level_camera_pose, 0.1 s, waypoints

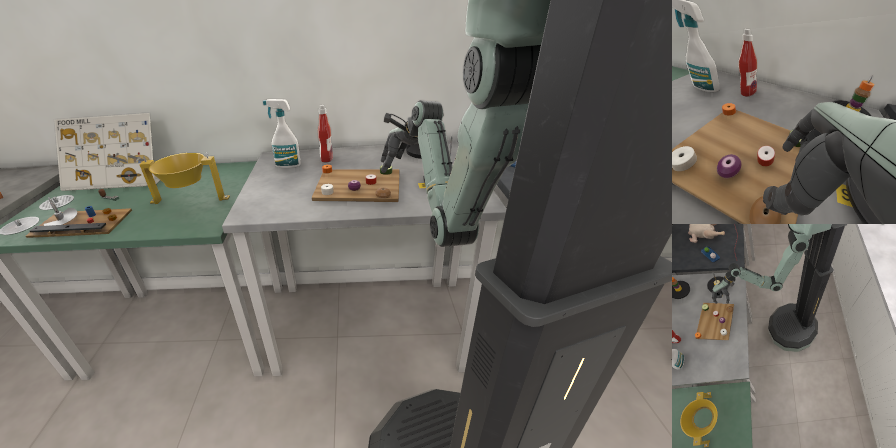R 130 499 1151, -43 90 5, 9 -1 100, 39, tips 20 16 148, 20 96 150, 8 52 89, -13 48 80. Base. Camera 620, -4 54 84, 100 7 0
R533625538457590505509499600039t500500500i500500500m500500500r500500500 B500500500

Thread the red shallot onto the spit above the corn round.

R515626541456589505510499600040t501500500r500500499
